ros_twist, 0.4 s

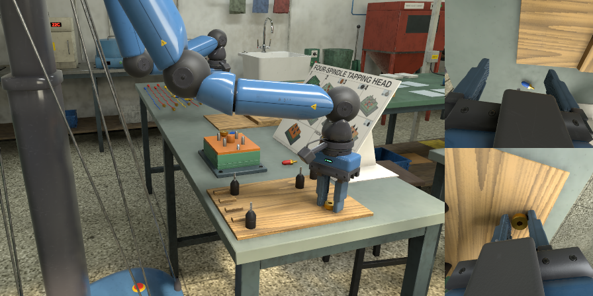R 531 -357 24, 0 1 -100, 50 -87 0, 30. L 432 361 115, 0 0 -100, 100 -2 0, 94. Base. Camera 126 -1031 415, 22 92 -33, 97 -23 0

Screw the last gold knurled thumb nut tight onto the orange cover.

right_twist: {linear: {x: 0.000, y: -0.001, z: 0.007}, angular: {x: 0.00, y: 0.00, z: 0.00}}
right_gripper: {position: 0.000}
left_twist: {linear: {x: 0.000, y: 0.000, z: 0.000}, angular: {x: 0.00, y: 0.00, z: 0.00}}
left_gripper: {position: 0.094}
cmd_vel: {linear: {x: 0.000, y: 0.000}, angular: {z: 0.000}}
